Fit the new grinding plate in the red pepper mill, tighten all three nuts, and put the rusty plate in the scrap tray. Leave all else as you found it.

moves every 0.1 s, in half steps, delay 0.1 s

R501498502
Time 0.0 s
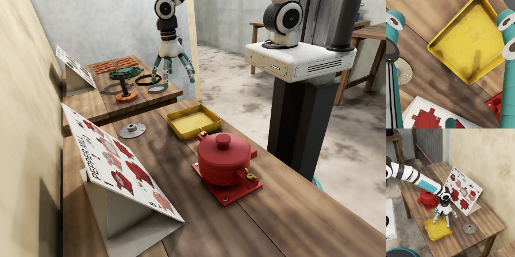C533 R473576467500600500529500404158t500410647i585472647m553573647r447573647l415472647e553452484

Rt500508503i496502502m498497502r503497502l504502502
Rt500537510i482508507m488484507r512485507l518508507
Rt500569507i461516510m475466510r526467510l538517510
Rt500590489i450520507m468457507r533458507l549522507
Rt500577476i455517502m471461502r531461502l544519502
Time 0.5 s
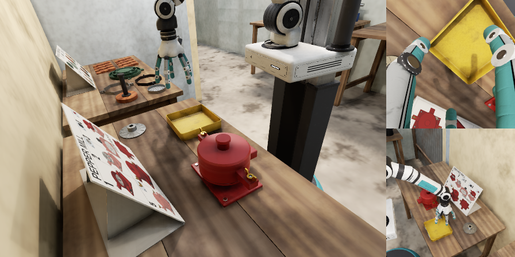C533 R473576467500600500529500404096t500460657i562482655m538552655r463553655l438483655e553452484

Rt500545479i472511499m482476499r519476499
Ri494503500m496495500r504495500l506503500
Rt500506496i497501499m498498499r501498499l503501499
Rt500497502i494500491m496495492r502495492l507500492
Rt500491506i492499474m496493473r503492475l513499474
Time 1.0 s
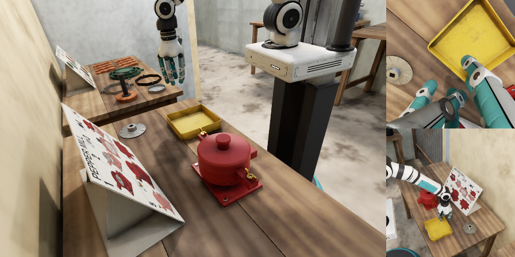C533 R473576467500600500529500404037t500522633i529495656m516524656r485525656l471497656e553452484

Rt500481512i499496458m499498459r499497458l504495459
Rt500485509i505496463m504504462r496503464l495494464
Rt500488507m502506478r497506475l490495478
Rt500493504i504498492m503505491r498505493
Rt500495502i503499497m502503497r498503497l496499497
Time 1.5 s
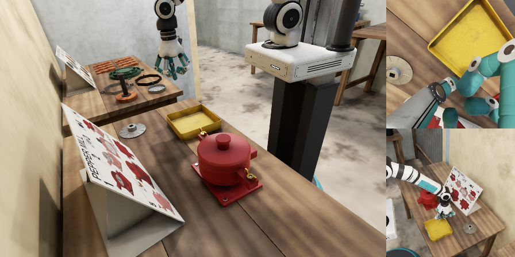C533 R473576467500600500529500404020t500504644i524493610m514520611r485520611l477493611e553452484

Rr499501498l499499498
R506500493
R509504479500498500500l500500499
R516510458500496500500
R524516433500494500500
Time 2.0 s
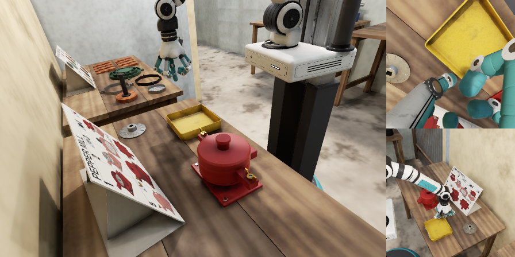C533 R474576464500600500530500405020t500500646i526492608m516522608r484521608l475492608e553452483

R530518416500494500500
R533520408498494501500
R534520404498492501500
R534520404498492501500
R532520404497492499500
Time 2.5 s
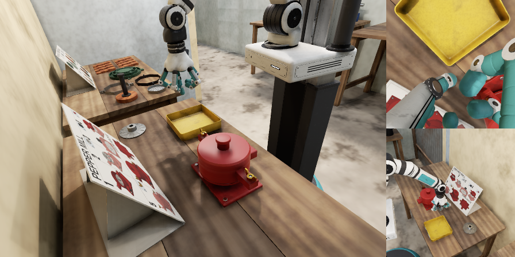C533 R482582439500600501537501407020t500500646i526492608m516522608r484521608l475492608e552453475

R533520406497492499500
R533522406498492501500
R532520404498492501500
R530520411499494498500
R527522419499494498500
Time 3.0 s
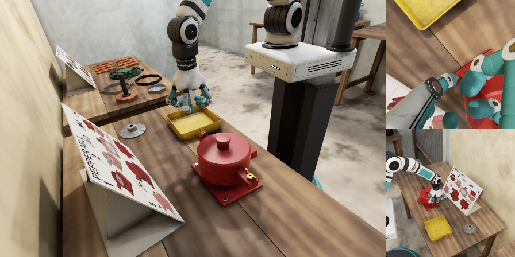C533 R491588412500600501543501410020t500500646i526492608m516522608r484521608l475492608e550458462

R521520438498494501500
R514514465
R508506486
hold
R501498502
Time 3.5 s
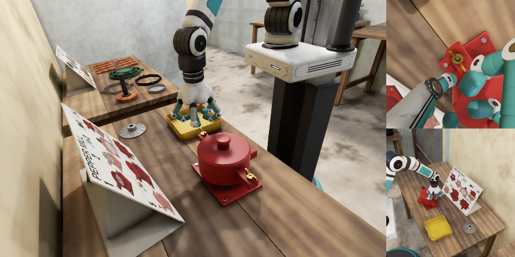C533 R494593400500600500546500411020t500500646i526492608m516522608r484521608l475492608e549462454

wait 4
R502496506
hold
hold
hold
R501502502
R499508503
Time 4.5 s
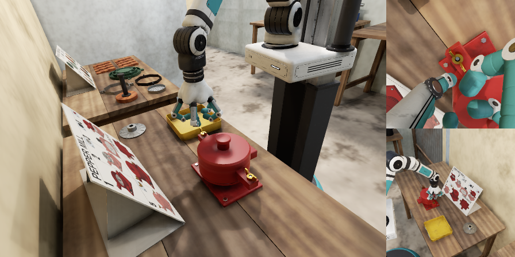C533 R495593400500600500546500411020t500500646i526492608m516522608r484521608l475492608e549462454

R499518503
R499526503
R501528502
R501526502
R501520502
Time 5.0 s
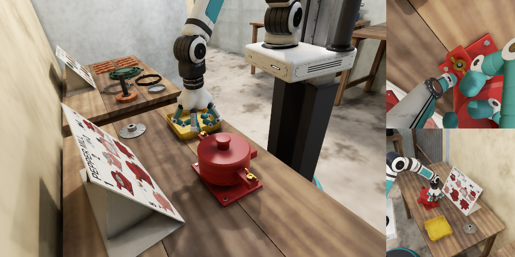C533 R494599400500600500546500411020t500500646i526492608m516522608r484521608l475492608e546465452

R503512501
R513504495
R524498489
R530496495
R531498508
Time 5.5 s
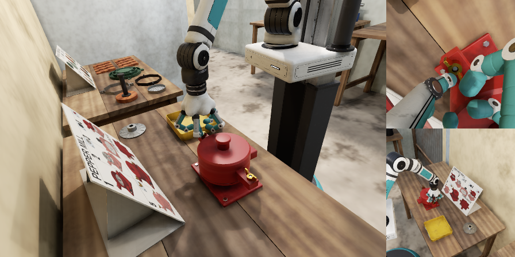C533 R496602398500600500546500411020t500500646i526492608m516522608r484521608l475492608e546466450

R530502523
R525502533t500501500
R515500539
R503500542
R487498533
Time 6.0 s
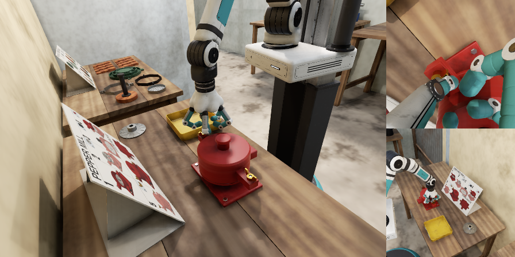C533 R502602403500600500546500411022t500504645i526492608m516522608r484521608l475492608e549463452

R476498522t500495503
R468496506
R467494493t500496502
R473494480t500497501
R479496472
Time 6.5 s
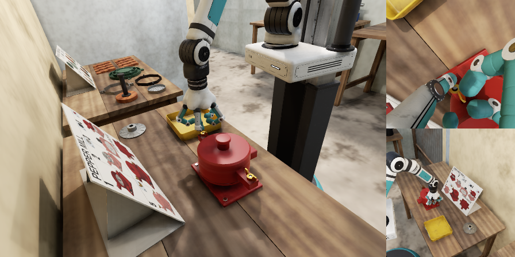C533 R496601407500600500546500411020t500499647i526492608m516522608r484521608l475492608e546463454

R492498467
R503498469t500502499
R518498474
R528500483t500504498
R533500498t500505497
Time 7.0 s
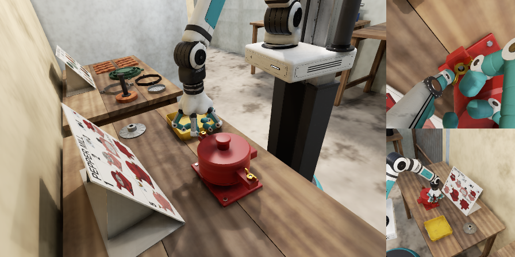C533 R494601399500600500546500411023t500495649i526492608m516522608r484521608l475492608e545466450

R534500511t500506497
R533500526t500506497
R525498533
R515500539
R500500540t500498501
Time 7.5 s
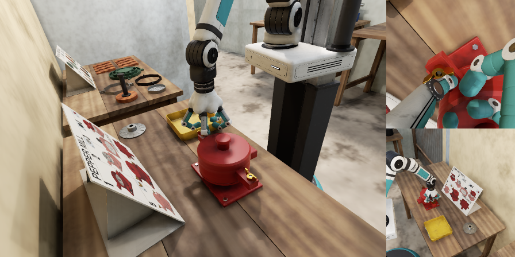C533 R502601401500600500546500411022t500504644i526492608m516522608r484521608l475492608e549463451

R486498535t500496502
R477498524t500495503
R471496509t500494504
R468496495t500494504
R472496483t500495503
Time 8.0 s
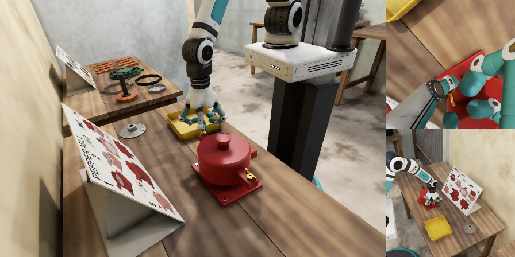C533 R498601408500600500546500411021t500502645i526492608m516522608r484521608l475492608e547462454

R477496473
R490496468t500497501
R502496467t500500499
R515498473t500503498
R525500482
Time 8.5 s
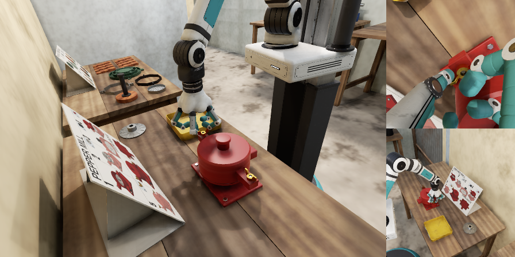C533 R493601400500600500546500411024t500494650i526492608m516522608r484521608l475492608e545466451

R533502496t500503498
R535502508t500504498
R535502525t500504498
R528498534t500502499
R518500540t500503499
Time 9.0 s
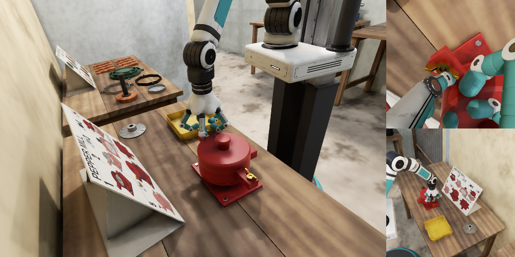C533 R500601399499600500546500411021t500498647i526492608m516522608r484521608l475492608e548464450

R506502543
R488498535t500499501
R478496526t500496502
R470496511t500496503
R469496497t500495503
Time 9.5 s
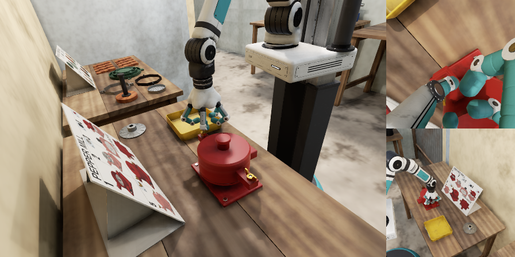C533 R500601407500600500546500411022t500504644i526492608m516522608r484521608l475492608e548462455

R472496483t500496502
R477494474
R488496468t500498501
R498498467
R513500472t500502499
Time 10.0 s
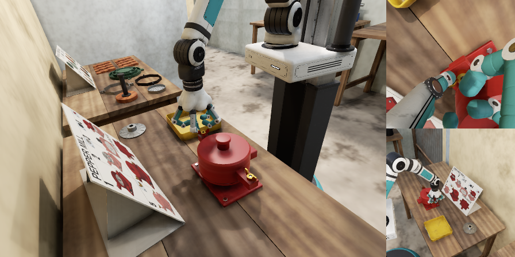C533 R493600402500600500546500411022t500497648i526492608m516522608r484521608l475492608e545465452

R524500480
R531500497t500505498
R531500509t500506497
R522500513
Rt500503498
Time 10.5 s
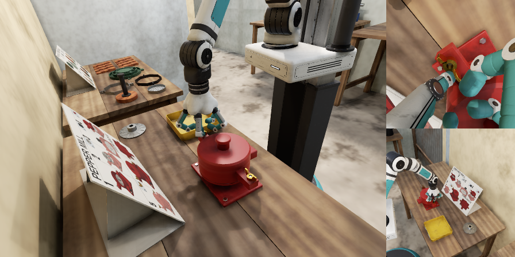C533 R498601398500600500546500411020t500499648i526492608m516522608r484521608l475492608e547465450

Rt500501499
hold
R505498507
R512500515
R518500525t500499500
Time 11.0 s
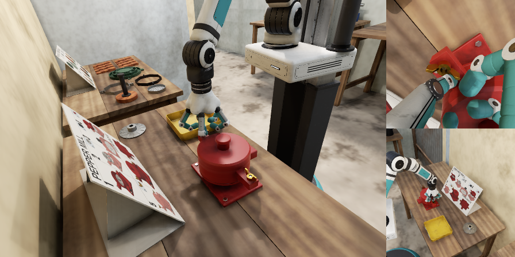C533 R499601399500600500546500411020t500501646i526492608m516522608r484521608l475492608e548464450

R518500536
R511500541t500498501
R495498536t500497502
R480498527t500496502
R471498513t500496503
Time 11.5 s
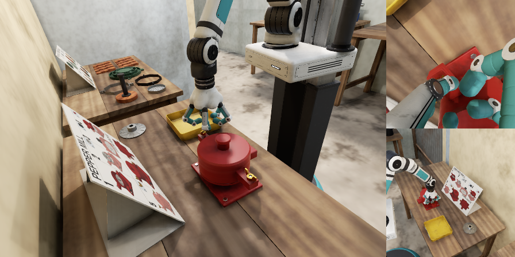C533 R502601406500600500546500411022t500504644i526492608m516522608r484521608l475492608e549462454

R468496500t500495503
R471494485
R475494475t500496502
R486496469
R498498467
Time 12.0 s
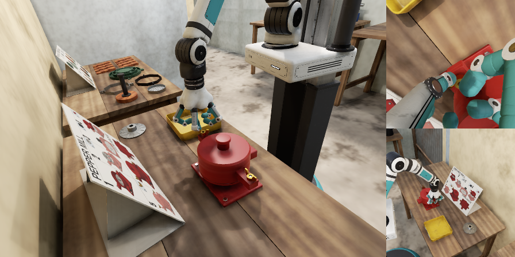C533 R494600405500600500546500411021t500498648i526492608m516522608r484521608l475492608e546464453

R512498470t500501500
R524500478
R531502492t500504498
R534502506t500505497
R533500519t500506497
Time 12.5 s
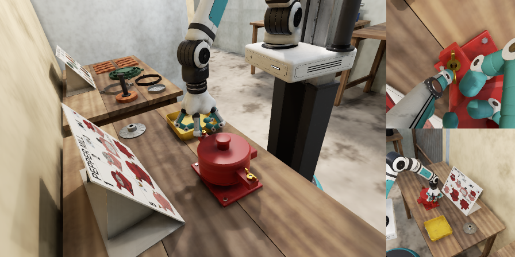C533 R497600397500600500546500411023t500495649i526492608m516522608r484521608l475492608e547465450

R529496525t500504498
R515492516t500502499
R504488505t500499500
R499480498t500499500
R499472498
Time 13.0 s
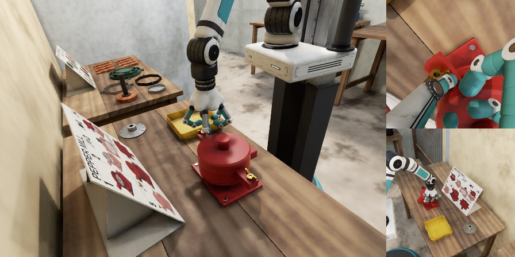C533 R502599401500600500546500411020t500501646i526492608m516522608r484521608l475492608e550462452

R501472502
R501478504
R501488502
hold
hold
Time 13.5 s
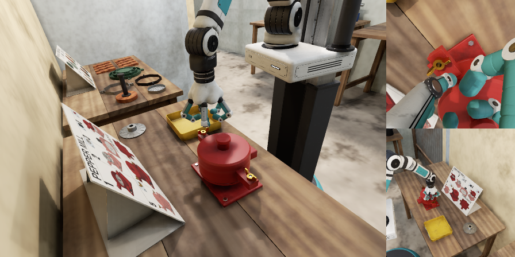C533 R502594400500600500546500411020t500500646i526492608m516522608r484521608l475492608e552460454

hold
R503488501500506500500
R505478496500516500500
R510464488500538500500
R517454476500562500500
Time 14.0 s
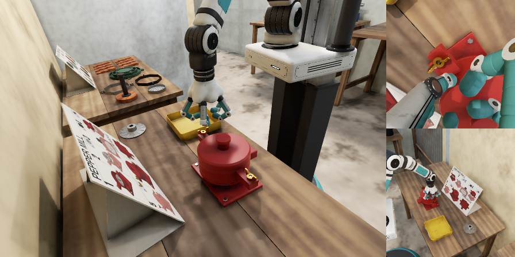C533 R502592399500600500541500409020t500500646i526492608m516522608r484521608l475492608e553460455

R521458466500580500500
R524470461500588500500
R528480455498590501500
R531490452498590501500
R533496451500592500500
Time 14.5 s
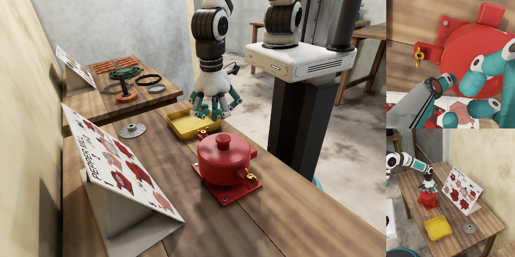C533 R508583389500600500469500405020t500500646i526492608m516522608r484521608l475492608e557458454

R532498449499592498500
R532498449497590499500
R532498449498590501500
R533498451500592500500
R532498449500592500500
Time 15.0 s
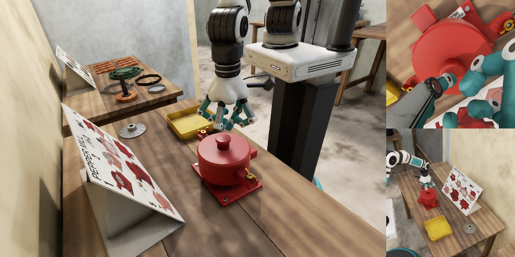C533 R516583375500600500407500463020t500500646i526492608m516522608r484521608l475492608e559461447

R532502449498590501500
R531506452498592501500
R532516454497594499500
R530524454497592499500
R525532460500588500500
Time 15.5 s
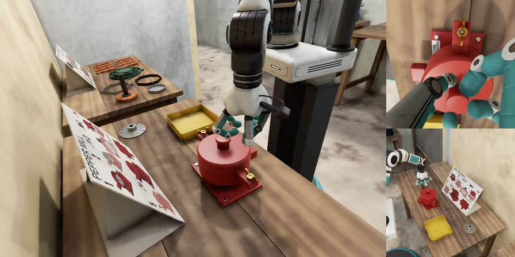C533 R525585360500600500412500548020t500500646i526492608m516522608r484521608l475492608e561467438

R522532468500576500500
R516526479498550501500
R509514490498526501500
R504504499
hold
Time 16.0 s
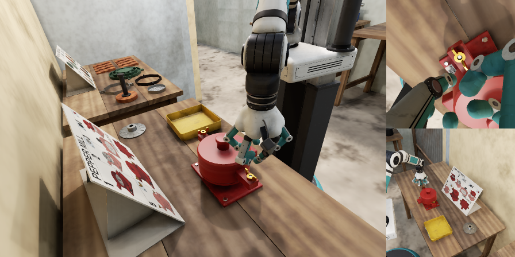C533 R529593352500600500453500588020t500500646i526492608m516522608r484521608l475492608e561473431

hold
hold
R501502502
R501508502
R501518502
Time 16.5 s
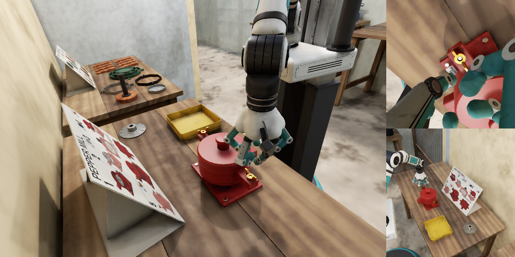C533 R529593352500600500454500589020t500500646i526492608m516522608r484521608l475492608e561473431

R501524502
R501528502
R501528502
R501520502
R500510504
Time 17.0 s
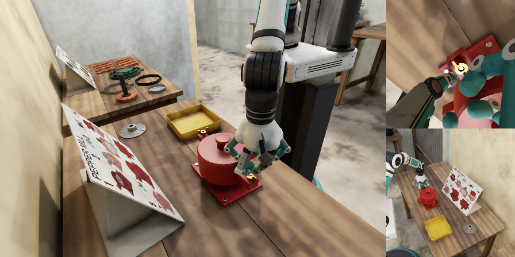C533 R529601352500600500453500589020t500500646i526492608m516522608r484521608l475492608e560477428

R489502511
R479498517
R473498508
R473500495
R474500482t500501500
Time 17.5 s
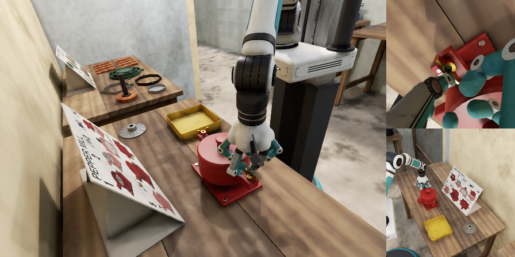C533 R525602353500600500453500589020t500500646i526492608m516522608r484521608l475492608e558477428

R477498473
R487498466
R497498465t500496503
R517498472t500494504
R530494482
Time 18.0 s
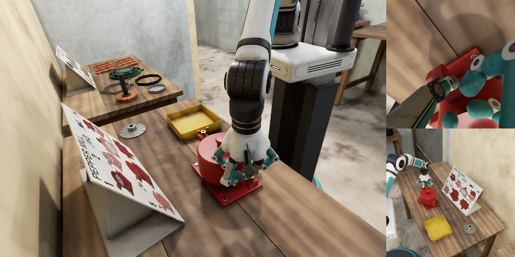C533 R521602346500600500454500589022t500503645i526492608m516522608r484521608l475492608e556483424

R536494499
R535494512
R530494523
R523494532
R511496539t500499500
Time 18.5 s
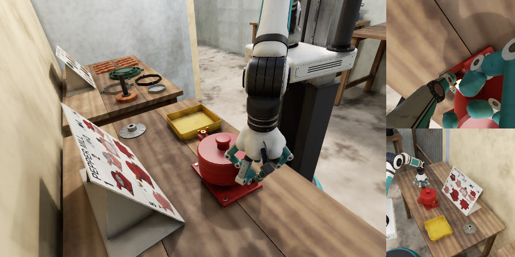C533 R529601347500600500453500588021t500498648i526492608m516522608r484521608l475492608e560480425

R497498537
R486500531
R476502522t500502498
R469500508t500504497
R468500495t500505497
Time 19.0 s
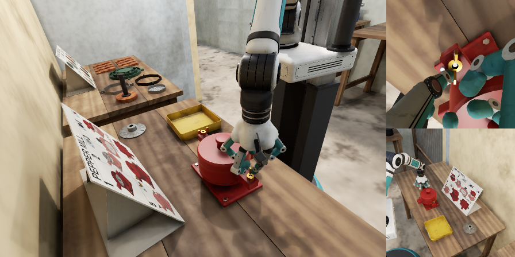C533 R527602354500600500453500588023t500495649i526492608m516522608r484521608l475492608e559476429

R469500480t500502499
R476500471t500502499
R486498465t500502499
R496498461
R515498471t500499501
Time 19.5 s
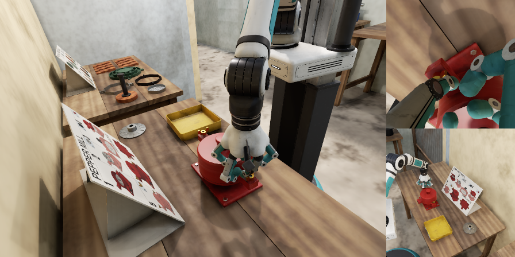C533 R521602348500600500453500588023t500504643i526492608m516522608r484521608l475492608e556481426

R529496480t500497502
R535494495t500496503
R535494508t500495503
R532494522t500494503
R525494531t500495503
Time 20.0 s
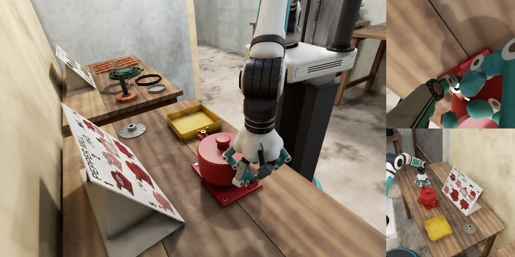C533 R528601345500600500453500588020t500501646i526492608m516522608r484521608l475492608e559482424

R512496538
R499498537
R486500531t500502499
R477502524
R469500510t500504498
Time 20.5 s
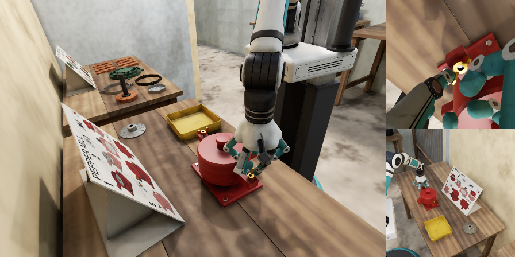C533 R528601353500600500453500589023t500495649i526492608m516522608r484521608l475492608e560476428

R469500497t500505497
R468500482t500506497
R474500471
R486498465
R496498463
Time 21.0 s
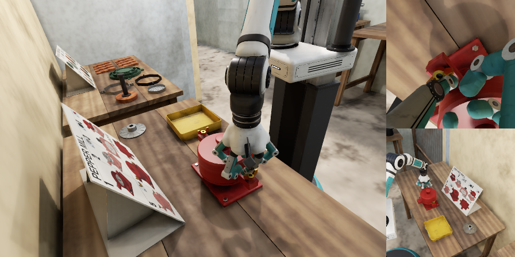C533 R521601350500600500453500588022t500504644i526492608m516522608r484521608l475492608e556480427

R514498469
R526496479
R532494494t500496502
R535492508t500495502
R532494522t500495503
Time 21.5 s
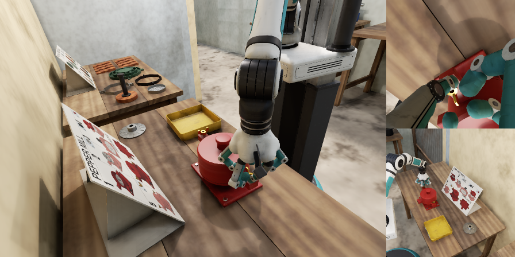C533 R526601344500600500454500589021t500503645i526492608m516522608r484521608l475492608e558483423

R525494531t500496502
R514496535t500498501
R504498537
R489500532t500502499
R477500524
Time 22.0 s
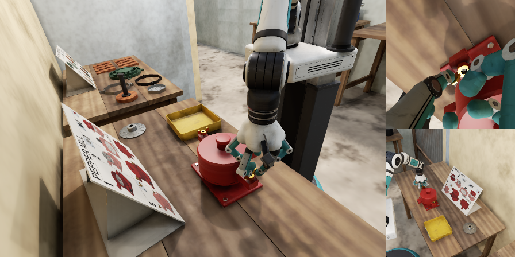C533 R530601352500600500453500588023t500495649i526492608m516522608r484521608l475492608e561477428

R471500509t500504498
R473500495t500505498
R480500493t500505497
hold
Rt500501499
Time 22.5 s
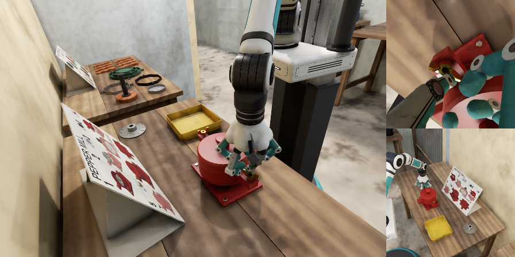C533 R524601353500600500453500588020t500501646i526492608m516522608r484521608l475492608e558478428

hold
R497498499
R490498491t500500501
R483498479
R484498470t500499501
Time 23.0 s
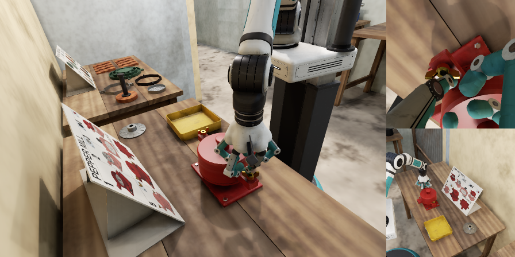C533 R523601352500600500453500588021t500502646i526492608m516522608r484521608l475492608e557478427

R491498465t500499500
R508498471t500498501
R524496478t500497502
R533494492t500495503
R536494505
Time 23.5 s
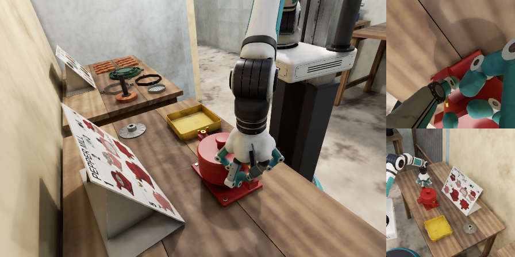C533 R524601344500600500453500589022t500504645i526492608m516522608r484521608l475492608e557483424

R533494519
R526494529t500496502
R516496537t500496501
R504498539
R489500534
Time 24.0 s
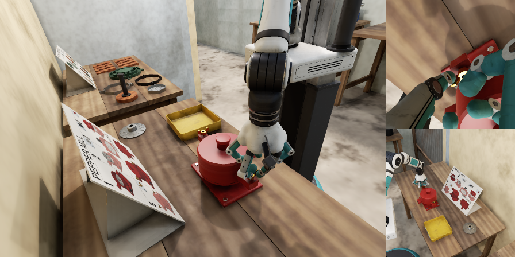C533 R530600350500600500453500588022t500496648i526492608m516522608r484521608l475492608e561478427

R480500525t500500499
R472500511t500504498
R468500500t500505498
R470500488t500507497
R471496479t500502500
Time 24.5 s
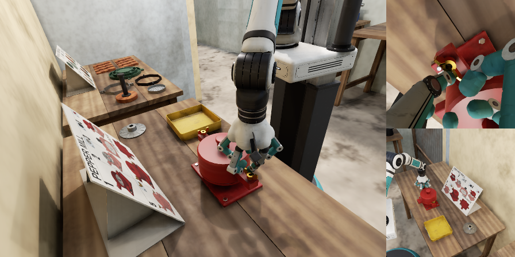C533 R524600353500600500453500588021t500498647i526492608m516522608r484521608l475492608e558477429

R487494488t500501500
R499488498
R506480504
R509470501
R515464494
